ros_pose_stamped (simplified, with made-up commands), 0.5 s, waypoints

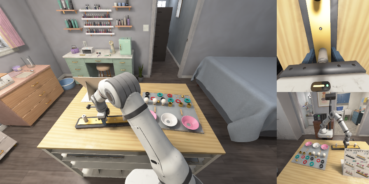R 476 418 852, 0 -1 -100, 100 10 0, 60. Base. Camera 9 153 1514, 78 2 -63, 3 -100 0
pose: {position: {x: 0.4758, y: 0.4183, z: 0.8519}, orientation: {x: 0.672, y: 0.741, z: -0.004, w: 0.001}}
gripper: {position: 0.0596}
base: {forward: 0.0000, left: 0.0000, turn_left: 0.000}

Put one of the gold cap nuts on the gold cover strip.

pose: {position: {x: 0.4761, y: 0.4180, z: 0.8692}, orientation: {x: 0.672, y: 0.741, z: -0.003, w: 0.001}}
gripper: {position: 0.0674}
